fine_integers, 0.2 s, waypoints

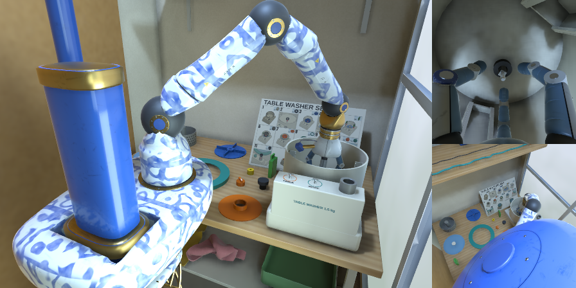R 379 -385 108, 7 2 -100, 100 1 7, 56, tips 0 -40 147, 29 17 147, -29 17 146. Base. Camera -499 -418 569, 83 40 -39, 43 -90 0
37893,-38475,10761,21871,22060,945,5554,0,-4020,14664,2901,1672,14667,-2920,1666,14643,0,0,0

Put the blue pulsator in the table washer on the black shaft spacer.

38408,-37714,16173,20891,21516,789,7418,0,-4623,14671,3882,2226,14669,-3918,2212,14641,3,15,3
